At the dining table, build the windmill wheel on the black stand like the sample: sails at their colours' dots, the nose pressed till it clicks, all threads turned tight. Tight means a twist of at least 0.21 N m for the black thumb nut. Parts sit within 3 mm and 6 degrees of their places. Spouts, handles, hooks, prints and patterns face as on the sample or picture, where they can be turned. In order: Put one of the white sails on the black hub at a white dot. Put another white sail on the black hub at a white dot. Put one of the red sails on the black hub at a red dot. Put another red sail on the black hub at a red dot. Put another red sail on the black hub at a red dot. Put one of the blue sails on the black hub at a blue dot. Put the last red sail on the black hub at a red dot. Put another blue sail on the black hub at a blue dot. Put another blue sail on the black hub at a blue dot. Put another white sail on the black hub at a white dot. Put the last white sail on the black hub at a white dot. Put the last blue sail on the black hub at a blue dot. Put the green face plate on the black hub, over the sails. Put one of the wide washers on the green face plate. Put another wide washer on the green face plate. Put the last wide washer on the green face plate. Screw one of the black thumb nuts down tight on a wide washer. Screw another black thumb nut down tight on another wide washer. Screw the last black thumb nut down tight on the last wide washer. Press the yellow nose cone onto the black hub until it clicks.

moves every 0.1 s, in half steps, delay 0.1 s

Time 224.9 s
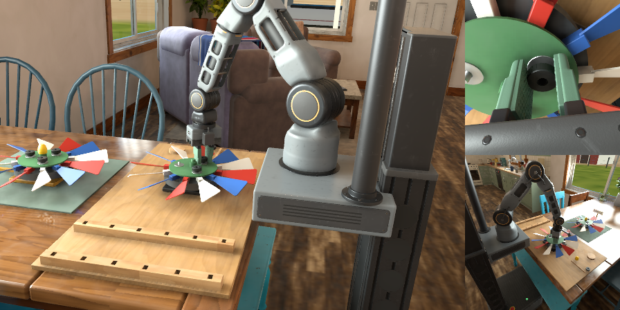C521 R485637577500600500591500541025e517512553

R498500501500586500500
R498500501500604500500
R498500501498612501500
R498500501498614501500
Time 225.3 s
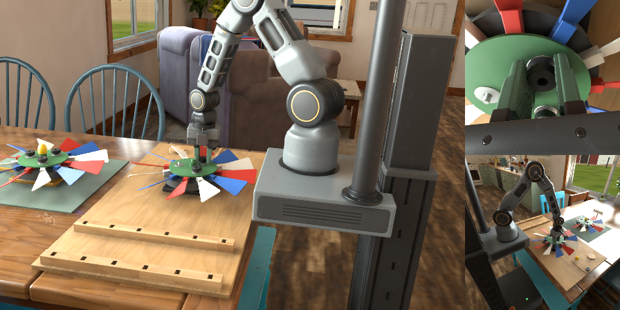C521 R485637577500600500597500475025e517512553

R500500500498614501500
R500500500499614503500
R500500500499614503500
R500500500499612503500
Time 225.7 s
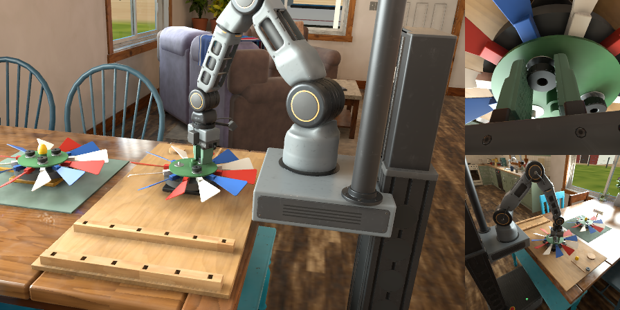C521 R485637577500600500555500416025e517512553

R500500500499612503500
R500500500499614503500
R500500500501614502500
R499500498501614502500
